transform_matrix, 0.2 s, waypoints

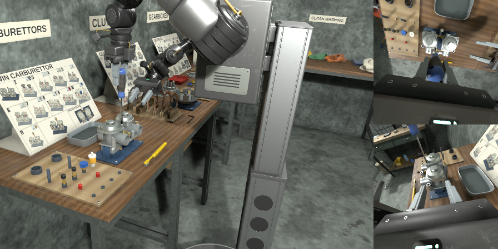R 417 -129 1008, 13 90 -42, 99 -15 0, 48. L 415 39 1135, 5 -1 -100, -21 -98 0, 33. Base. Camera -19 987 1428, 18 -90 -40, -97 -23 6
right matrix: 0.067 0.989 0.134 0.417 0.419 -0.149 0.895 -0.129 0.905 -0.004 -0.425 1.008; gripper: 0.048
left matrix: 0.977 -0.207 0.046 0.415 -0.206 -0.978 -0.009 0.039 0.047 -0.001 -0.999 1.135; gripper: 0.033
base: 0.000 0.000 0.000

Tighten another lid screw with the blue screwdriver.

right matrix: 0.067 0.989 0.134 0.418 0.419 -0.149 0.895 -0.130 0.905 -0.004 -0.425 1.007
left matrix: 0.976 -0.212 0.045 0.415 -0.212 -0.977 -0.010 0.039 0.046 0.000 -0.999 1.132; gripper: 0.000
